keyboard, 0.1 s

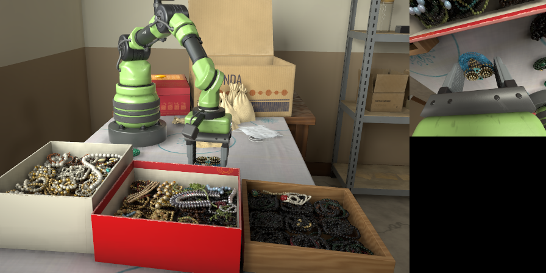R 11 315 799, 0 100 0, -98 0 18, 60. Camera 383, 0 31 95, 100 -1 0

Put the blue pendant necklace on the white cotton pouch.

> x10
